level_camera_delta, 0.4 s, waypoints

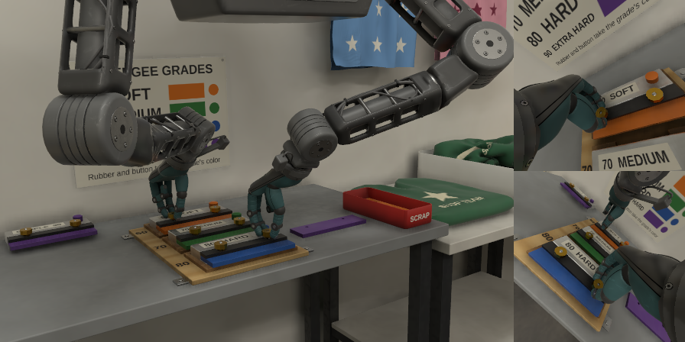R 10 334 1017, 0 100 0, -69 0 73, 17, tips 15 30 124, 24 61 125, 6 63 126, -10 43 56. L -197 334 1160, -1 100 0, 68 0 -73, 18, tips 14 -31 124, 24 -64 125, 6 -63 125, -10 -42 56. Base. Camera 1236, -1 21 98, 100 3 0

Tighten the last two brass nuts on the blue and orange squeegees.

R499500501500424500513t500493500i500508500m500507500r500499501 L501500502499576499485t502489497i499505499m500504499r500500500 B500500500
